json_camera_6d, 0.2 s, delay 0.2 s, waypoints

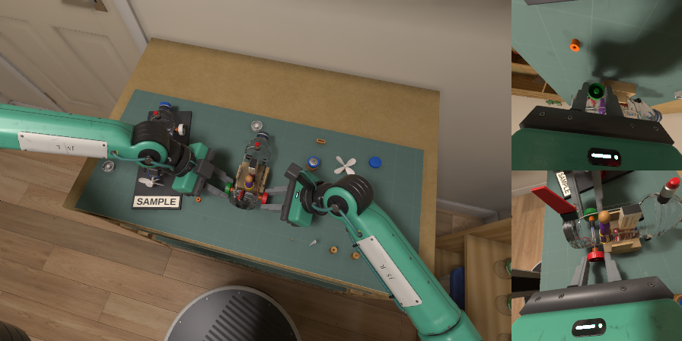R 32 70 679, -67 10 74, 27 -89 36, 29. L -75 41 689, 63 44 63, 27 -89 35, 29. Base. Camera 700, -3 -38 -93
{"right": {"position": [0.032, 0.070, 0.679], "rotation": [-0.694, -0.437, -0.572, 0.267, -0.894, 0.359], "gripper": 0.029}, "left": {"position": [-0.075, 0.041, 0.689], "rotation": [-0.724, 0.050, 0.687, 0.274, -0.894, 0.354], "gripper": 0.029}, "base": [0.000, 0.000, 0.000]}

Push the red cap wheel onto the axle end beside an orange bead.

{"right": {"position": [0.033, 0.069, 0.678], "rotation": [-0.700, -0.437, -0.565, 0.267, -0.894, 0.360], "gripper": 0.000}, "left": {"position": [-0.073, 0.042, 0.690], "rotation": [-0.713, 0.056, 0.699, 0.271, -0.897, 0.348], "gripper": 0.000}, "base": [0.001, 0.000, 0.000]}
